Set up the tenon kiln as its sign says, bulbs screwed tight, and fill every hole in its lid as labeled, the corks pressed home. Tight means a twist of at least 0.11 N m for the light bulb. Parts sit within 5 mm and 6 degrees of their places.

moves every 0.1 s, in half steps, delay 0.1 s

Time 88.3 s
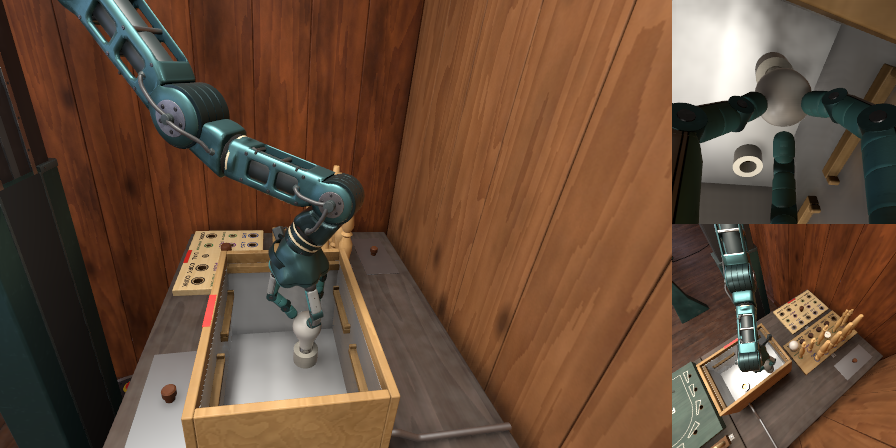C526 R495608375513599511598486516031t500476652i521512653m479512653e445529391

R500500500485390488500
R500500500485390488500
R499500502485390488500
R497500501486390486500
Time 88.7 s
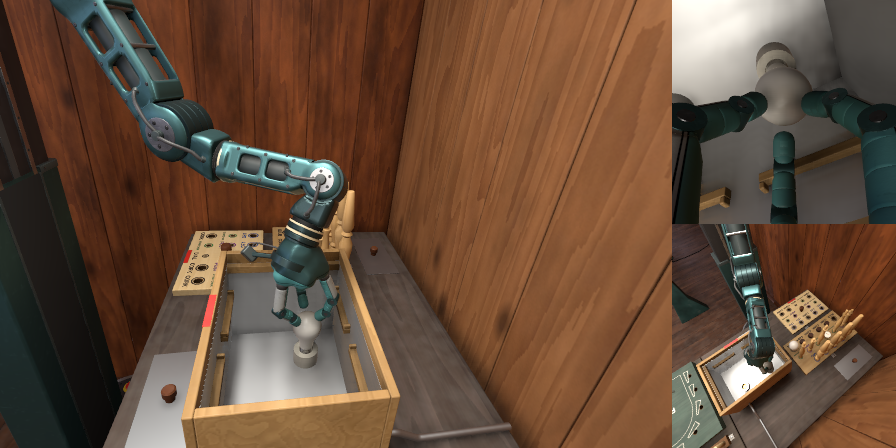C526 R495608375512599511552484584031t500476652i521512653m479512653e434537399

R497502501487394489500
R498504499488412491500
R500508500490436492500
R501514503496466494500
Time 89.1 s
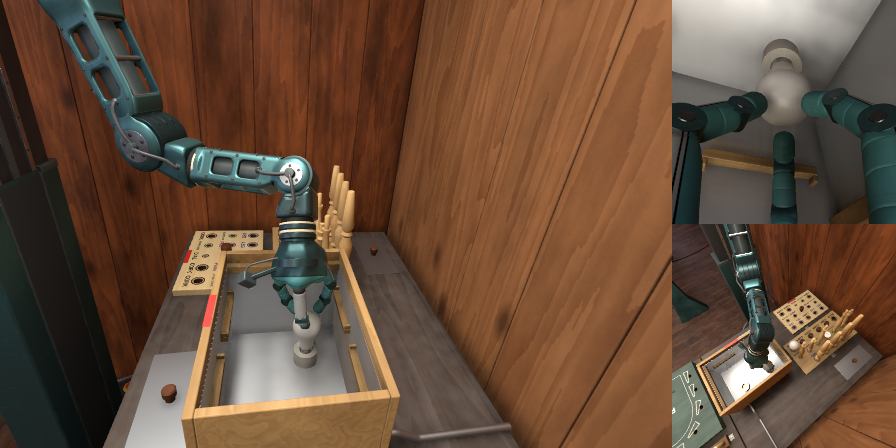C526 R495609375512599511488491599031t500476652i521512653m479512653e423543402

R501516503501496498500
R502510501504528501500
R500506500506556507500
R501506503511584510500i499499500
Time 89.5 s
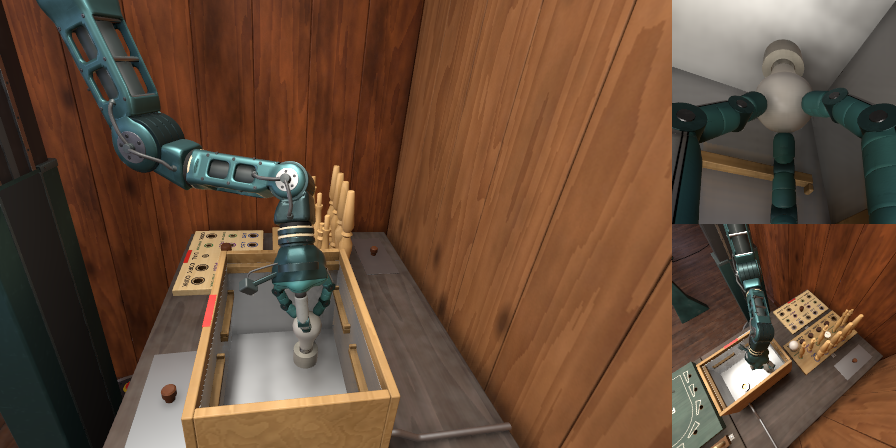C526 R495610375513599511504489599032t500476652i521512653m479512652e426541401

R502506501515602512500
R502504501514612514500m501500500
R502504501514614514500t500501500i498499499
R503504499516614514500
